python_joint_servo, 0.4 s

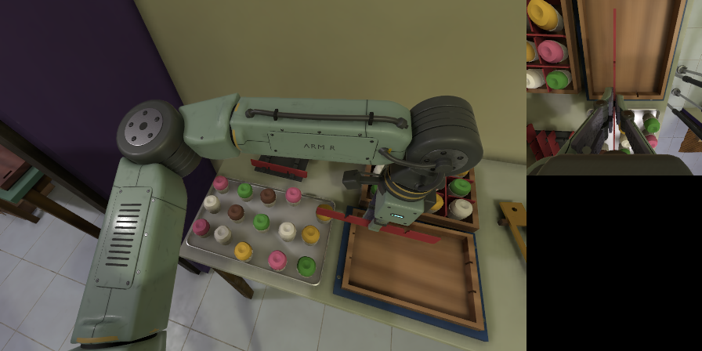R joints -21 103 82 107 -104 -96 4, 621 -252 106, 1 4 -100, -100 1 0, 2. Torso joints 619. Base. Camera 381 -157 584, 50 27 -82, 31 -94 -12
arm.servo_j([-0.371, 1.791, 1.436, 1.861, -1.813, -1.672, 0.068])
arm.gripper.move(0.002)
torso.move(0.619)
base.move(0.000, 0.000, 0.000)

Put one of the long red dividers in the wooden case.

arm.servo_j([-0.168, 1.785, 1.481, 1.840, -1.805, -1.645, -0.113])
arm.gripper.move(0.000)
